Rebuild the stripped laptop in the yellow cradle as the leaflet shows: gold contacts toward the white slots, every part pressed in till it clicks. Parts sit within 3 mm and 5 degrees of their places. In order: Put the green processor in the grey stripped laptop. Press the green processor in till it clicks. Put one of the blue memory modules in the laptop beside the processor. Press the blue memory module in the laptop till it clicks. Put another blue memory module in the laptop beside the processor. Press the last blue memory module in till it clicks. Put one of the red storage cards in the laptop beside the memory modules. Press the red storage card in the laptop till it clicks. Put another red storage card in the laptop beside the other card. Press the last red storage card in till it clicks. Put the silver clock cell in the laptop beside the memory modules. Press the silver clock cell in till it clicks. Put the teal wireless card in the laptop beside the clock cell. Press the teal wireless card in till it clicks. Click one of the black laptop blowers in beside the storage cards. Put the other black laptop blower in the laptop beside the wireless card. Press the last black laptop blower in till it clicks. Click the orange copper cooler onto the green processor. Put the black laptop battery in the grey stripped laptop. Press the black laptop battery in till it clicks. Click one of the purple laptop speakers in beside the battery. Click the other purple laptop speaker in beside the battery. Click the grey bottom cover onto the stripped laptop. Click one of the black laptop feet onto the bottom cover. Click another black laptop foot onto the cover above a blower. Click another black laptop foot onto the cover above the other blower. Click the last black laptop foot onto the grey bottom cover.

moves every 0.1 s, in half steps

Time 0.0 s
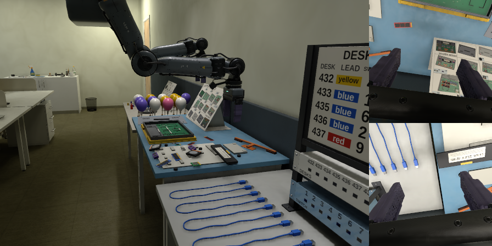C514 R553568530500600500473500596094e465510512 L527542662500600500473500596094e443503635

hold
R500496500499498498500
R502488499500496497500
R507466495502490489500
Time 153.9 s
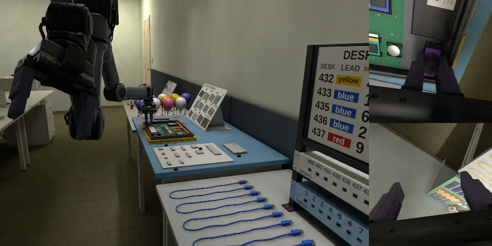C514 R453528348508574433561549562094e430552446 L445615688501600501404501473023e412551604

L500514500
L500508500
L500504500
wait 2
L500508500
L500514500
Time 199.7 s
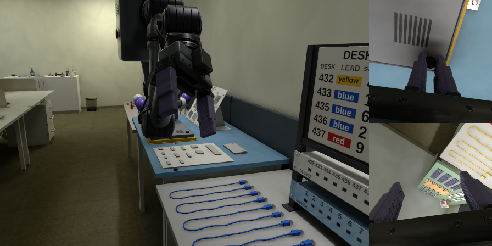C514 R505528353508574433561549562094e482552451 L488610703500600500473500596017e461548618

L500516500
L500514500
L500508500
L500504500
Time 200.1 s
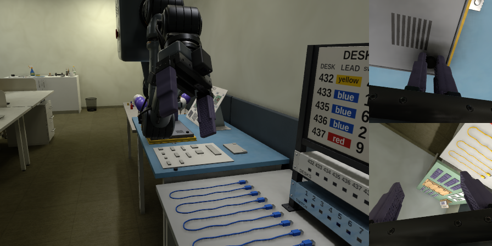C514 R505528353508574433561549562094e482552451 L488613703500600500473500596017e460548619

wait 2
L500506500
L500512500
L500514500
L500516500
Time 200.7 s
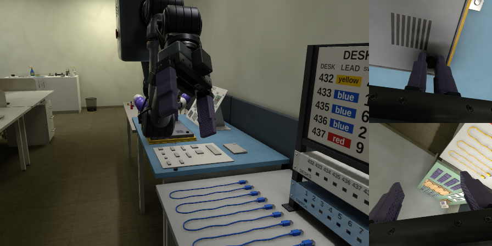C514 R505528353508574433561549562094e482552451 L488613703499600500473500596017e461548619

hold
hold
L500506500
L500498500
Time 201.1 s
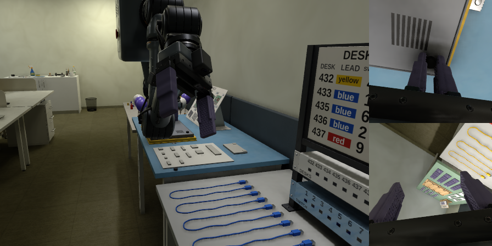C514 R505528353508574433561549562094e482552451 L488613703500600500473500596017e461548619

L500496500
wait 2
L500498500500500500510
L500498500500500500508
hold
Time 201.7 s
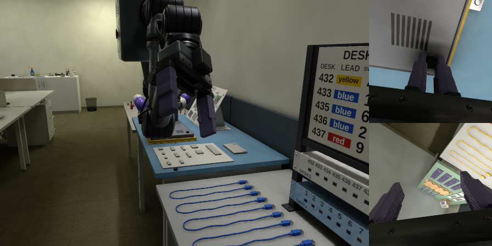C514 R505528353508574433561549562094e482552451 L488613703499600501473499596017e460548619

hold
hold
hold
L500502500
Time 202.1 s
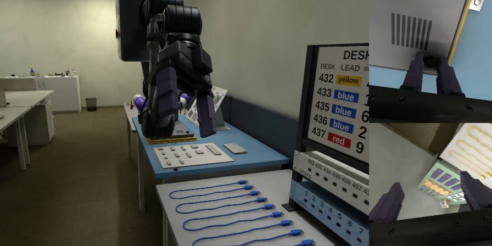C514 R505528353508574433561549562094e482552451 L488613703500600500473499596025e460548618

hold
hold
hold
L500488500500500500505
L500476500
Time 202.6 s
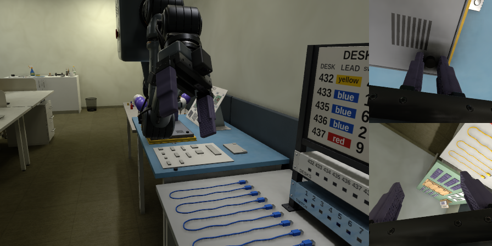C514 R505528353508574433561549562094e482552451 L488612703500600500473499596025e461548618

L500474500499500498500
L499476498
L499486498
hold
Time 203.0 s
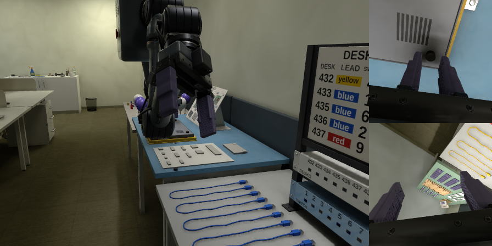C514 R505528353508574433561549562094e482552451 L488607703500600500473500596030e462549617

L500500500
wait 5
L501500502
hold
hold
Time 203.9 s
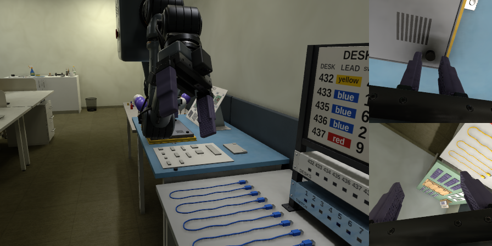C514 R505528353508574433561549562094e482552451 L488607703500600500473500596030e462548618

hold
B497499500
B488495500
B475488500
B462482500
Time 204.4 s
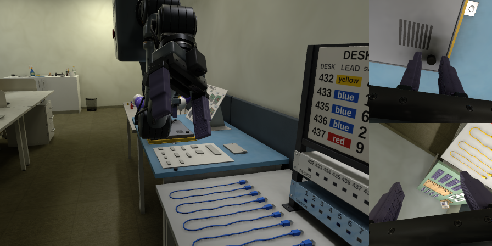C514 R501529350508574433561549562094e478552447 L485606700500600500473500596030e458548614

L495504494 B453479500
B448477499
B447476499
B449476500
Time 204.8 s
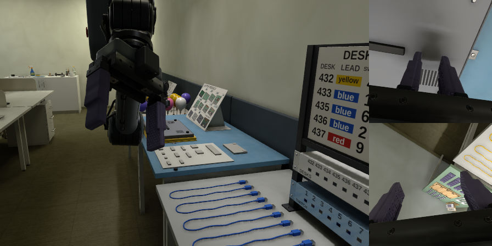C514 R481528334508574433561549562094e459552432 L466607684500600500473500596030e439548599

B455479500
B465484500
B476489500
B489495500
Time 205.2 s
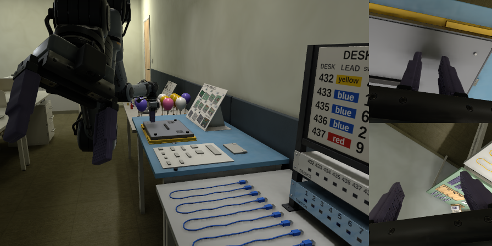C514 R467528322508574433561549562094e446552420 L451607672500600500473500596030e425548587

hold
hold
hold
hold
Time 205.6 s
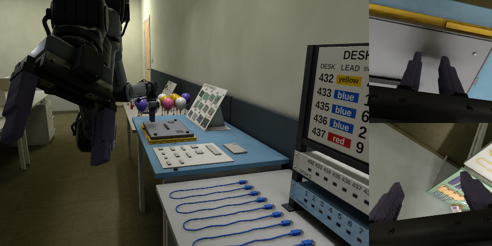C514 R467528322508574433561549562094e445552420 L452607672500600500473500596030e425548587

hold
hold
L503494493500498500500
L505490479500494500500
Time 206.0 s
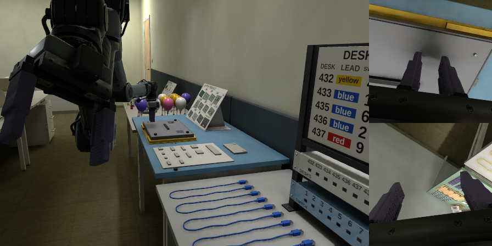C514 R467528322508574433561549562094e445552420 L452606672500600500473500596030e425549586

L515494449500486500500
L524498421500476500500
L530500395500468500500
L532500383500466500500
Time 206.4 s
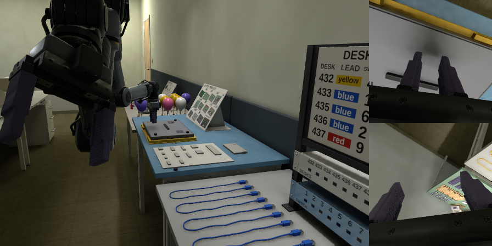C514 R467528322508574433561549562094e445552420 L456605656500600501457500590030e424553571

L535502378498464501500
L535502378498462501500
L535502378499462498500
L535500378499464498500
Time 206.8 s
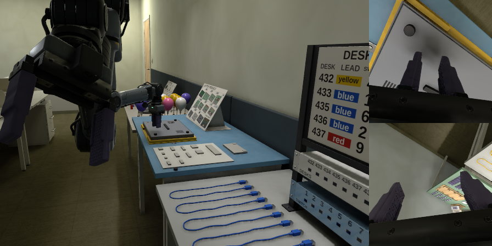C514 R467528322508574433561549562094e445552420 L464605629500600500433500574030e416554552

L535500378500464500500
L535500381500464500500
L535502381497464500500
L537502380497464500500
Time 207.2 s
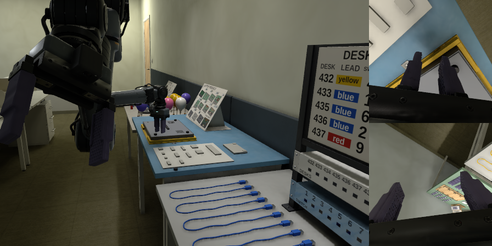C514 R467528322508574433561549562094e445552420 L471605605500600501417500556030e401552544

L538500379500464500500
L537500380500464500500
L535502378499464498500
L537500380499464498500
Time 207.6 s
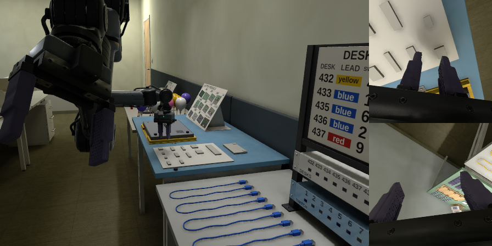C514 R467528322508574433561549562094e445552420 L479605574500600501404500527030e391550554

L537500380497464500500
L537502380498464501500
L537502380500464500500
L535502381500464500500
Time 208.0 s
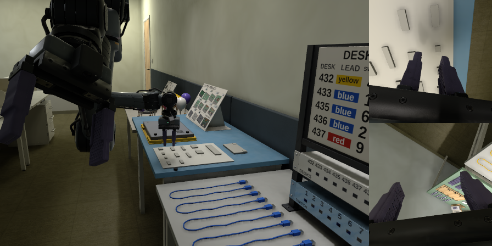C514 R467528322508574433561549562094e445552420 L487605547500600500400500499030e399552565

L534508387500464500500
L533518395500466500500
L527530421500476500500
L518538450500486500500
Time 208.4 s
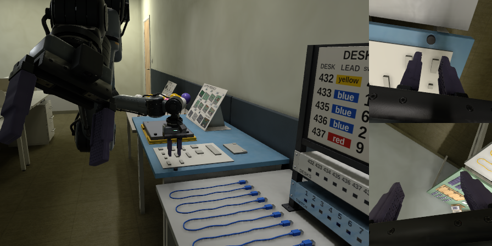C514 R467528322508574433561549562094e445552420 L493608526500600500403500477030e413554564

L508532477499492498500
L501520494
hold
L501502502
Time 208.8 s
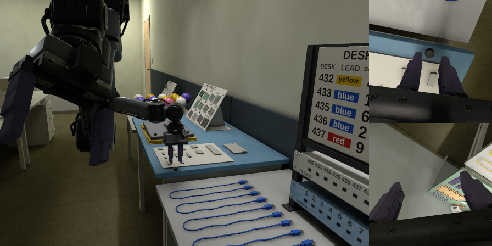C514 R467528322508574433561549562094e445552420 L494614521500600500404500472030e414554561

hold
hold
L500506503
L501512502
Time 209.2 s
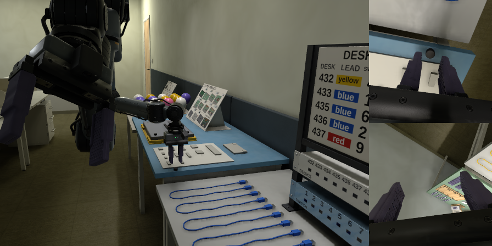C514 R467528322508574433561549562094e445552420 L494614521501600500404501472030e414554560

L501522502
L501532502501500502500
L498534501
L500526500
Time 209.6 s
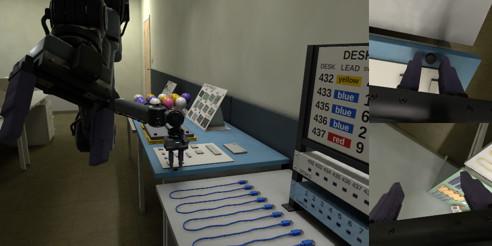C514 R467528322508574433561549562094e445552420 L494620522500600501404500472030e414554558

L500518500
hold
L502502499
L500500500500500500484
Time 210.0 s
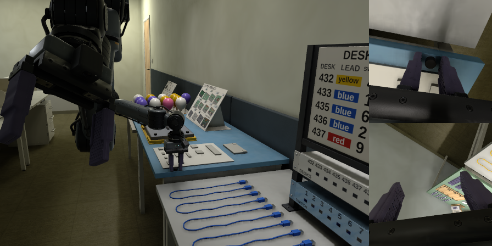C514 R467528322508574433561549562094e445552420 L494623522500600501404500472030e414554556

L500500500
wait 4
L500500500500500500495
hold
hold
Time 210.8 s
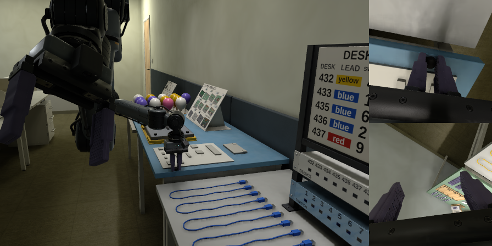C514 R467528322508574433561549562094e445552420 L494623522500600501404500472017e414554556

L500492500
L500478503
L496454518
L489434535
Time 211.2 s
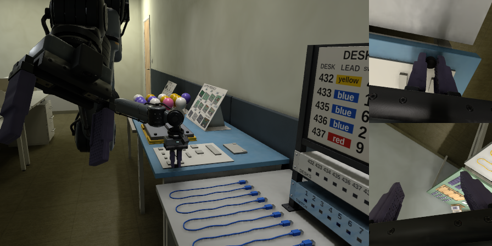C514 R467528322508574433561549562094e445552420 L494617523500600501404500472017e413554560

L480432564
L470442591e447492536
L464466610
L461488617
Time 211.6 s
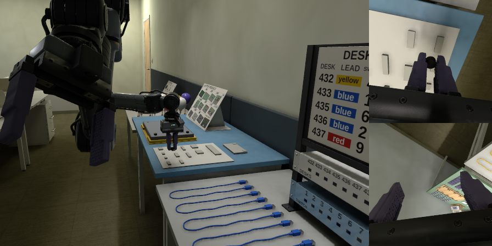C514 R467528322508574433561549562094e445552420 L488605541500600500404500472017e403552567

L461498620500500500500
L462502621
L462502621
L463502623
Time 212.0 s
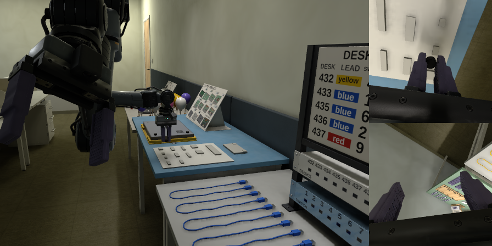C514 R467528322508574433561549562094e445552420 L480605568500600499404500472017e391550559

L463502623
L460502623
L459502621
L459502621
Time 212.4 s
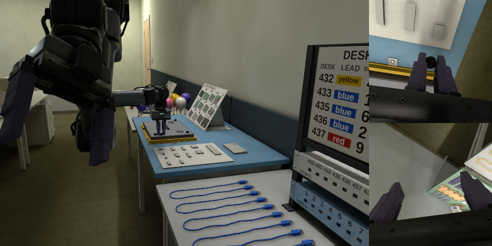C514 R467528322508574433561549562094e445552420 L472605594500600499404500472017e395551549

L462502621
L462502621501502502500
L462502621
L460502623
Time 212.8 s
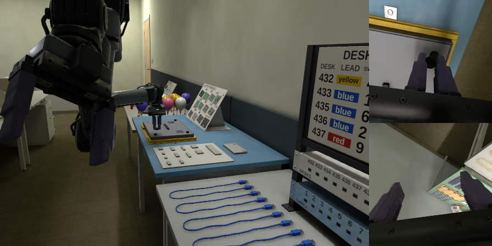C514 R467528322508574433561549562094e445552420 L464605621500600500404500473017e407554551

L460500623
L462500621
L462502621
L461502620
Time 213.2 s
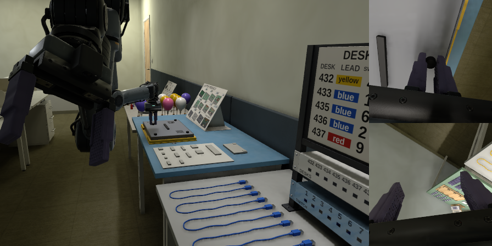C514 R467528322508574433561549562094e445552420 L456605648500600500404500473017e418554566

L461500620
L462500621
L463500620
L464500615
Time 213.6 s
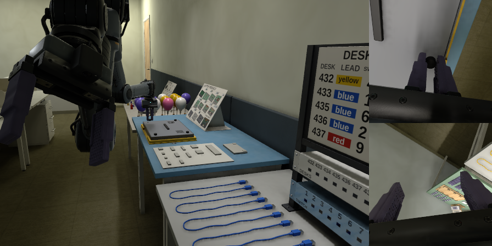C514 R467528322508574433561549562094e445552420 L448605674500600500404500473017e425548587

L469502594503500500500
L477502571
L486508539
L496510515
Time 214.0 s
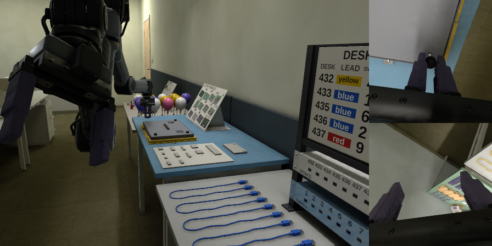C514 R467528322508574433561549562094e445552420 L442605690500600501404500473017e426541601

L498508501
L500504500
hold
hold
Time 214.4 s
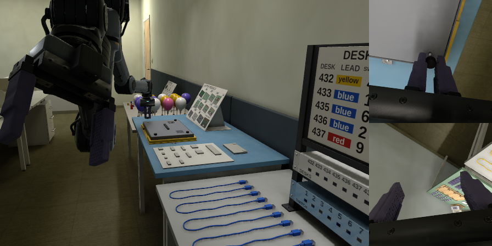C514 R467528322508574433561549562094e445552420 L442606691500600501404500473017e427541602

L502502499500500500490
L502506499
L502512499
L502518499
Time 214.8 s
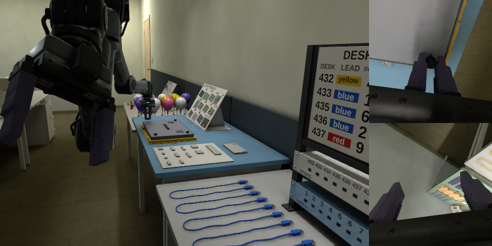C514 R467528322508574433561549562094e445552420 L443608690500600501404500473017e427541602

L500518500
L500516500
L500514500
L500514500
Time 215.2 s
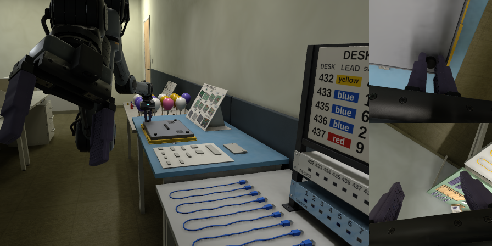C514 R467528322508574433561549562094e445552420 L443612690500600501404500473017e427540602

L500508500
L500504500
L500502500497500500500
L500502500
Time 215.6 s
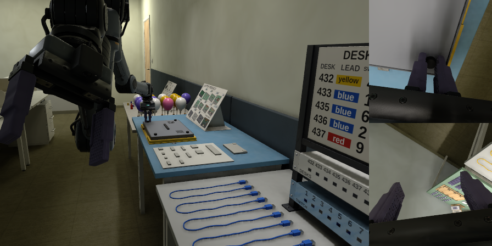C514 R467528322508574433561549562094e445552420 L443613691500600500404500473017e427540603

L500502500500500500500
hold
hold
L500506500
L500512500
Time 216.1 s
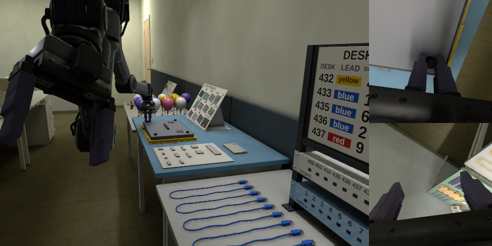C514 R467528322508574433561549562094e445552420 L443613691500600500404500473017e427540603

L500514500
L500516500
hold
hold
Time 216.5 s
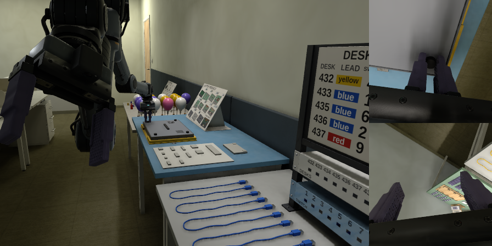C514 R467528322508574433561549562094e445552420 L443613690500600499404500473017e427539604

L500506500
L500498500
L500496500
hold
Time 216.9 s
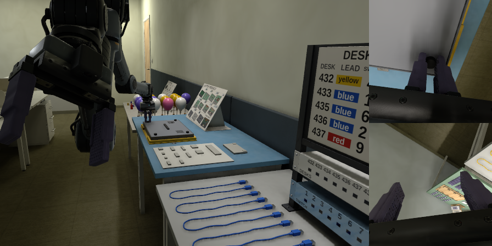C514 R467528322508574433561549562094e445552420 L443613690500600500404500473017e427540603

hold
L500498500500500500510
L500498500500500500508
hold
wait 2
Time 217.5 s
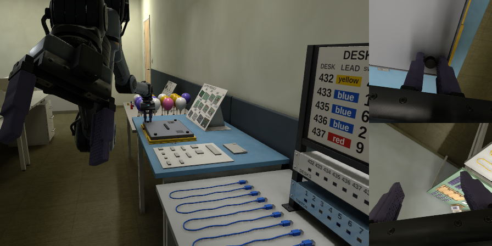C514 R467528322508574433561549562094e445552420 L443613690500600500404500473027e427540603

L500500500
L500502500
hold
hold
hold
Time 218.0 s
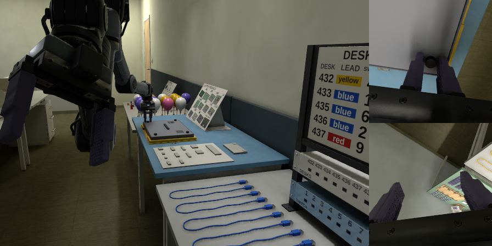C514 R467528322508574433561549562094e445552420 L443613691500600500404500473025e427540603

hold
L500492500
L502478499500500500540
L512454489500500500540
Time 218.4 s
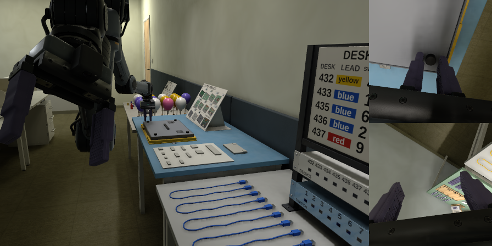C514 R467528322508574433561549562094e445552420 L443609690500600500404500473025e427540602

L525432480500500500540
L527422476500500500540
L520426480499500498540
L512448489497500500527
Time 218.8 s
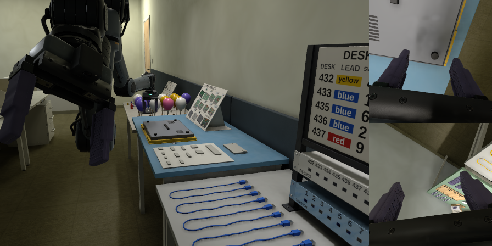C514 R467528322508574433561549562094e445552420 L448593686500600501404501473075e427543598

L505470496
L500486500
hold
hold
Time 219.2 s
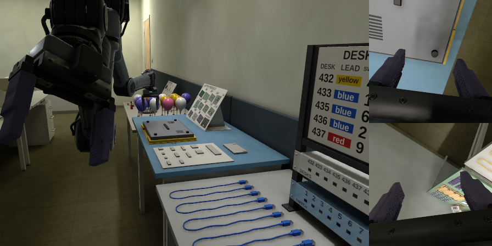C514 R467528322508574433561549562094e445552420 L448591686500600500404500473080e426543598

hold
hold
hold
hold
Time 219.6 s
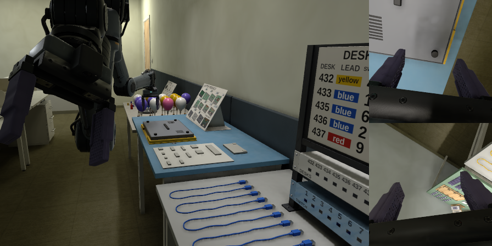C514 R467528322508574433561549562094e445552420 L448591686500600500404500473080e426543598

hold
hold
hold
hold
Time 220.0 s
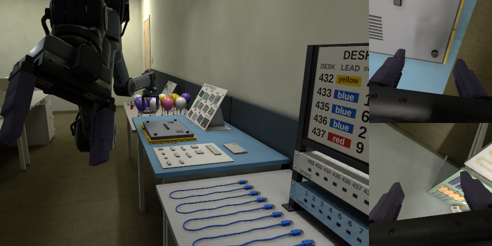C514 R467528322508574433561549562094e445552420 L448591686500600500404500473080e426543598

done
